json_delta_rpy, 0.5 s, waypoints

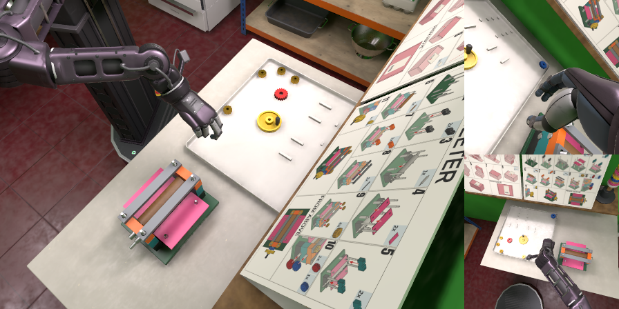R 425 -416 165, 0 -1 -100, 93 -36 0, 33, tips 12 17 104, 20 62 105, 6 62 105, -8 34 55, -18 33 50. Base. Camera 602 -804 802, -14 46 -88, 98 21 -4

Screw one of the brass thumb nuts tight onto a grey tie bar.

{"arm": {"position": {"x": 98.6, "y": 167.7, "z": -37.7}, "rotation": {"roll": 0.6, "pitch": 0.2, "yaw": 5.3}, "thumb": {"thumb_x": -0.1, "thumb_y": 0.1, "thumb_z": 0.0}, "index": {"index_x": 0.0, "index_y": 0.4, "index_z": 0.0}, "middle": {"middle_x": 0.0, "middle_y": 0.2, "middle_z": 0.0}, "ring": {"ring_x": 0.0, "ring_y": 0.0, "ring_z": -0.6}, "little": {"little_x": -0.2, "little_y": 0.5, "little_z": -0.1}}, "base": {"forward": 0.1, "left": -0.2, "turn_left": 0.0}}
